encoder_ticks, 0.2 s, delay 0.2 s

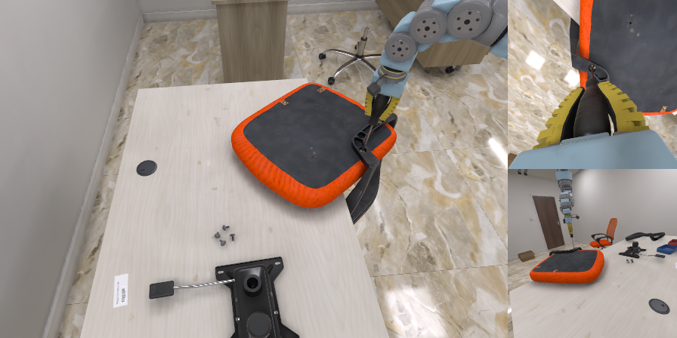R joints -7 22 9 8 7 -32 89, 793 -66 246, 0 0 -100, 99 -12 0, 17. Torso joints 427. Base. Camera 839 695 854, 26 -57 -78, -92 -39 -2
1972,2300,2145,2135,2129,1679,3059,17,427,0,0,2048

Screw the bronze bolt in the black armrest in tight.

1963,2301,2152,2131,2132,1681,3111,4,427,0,0,2048
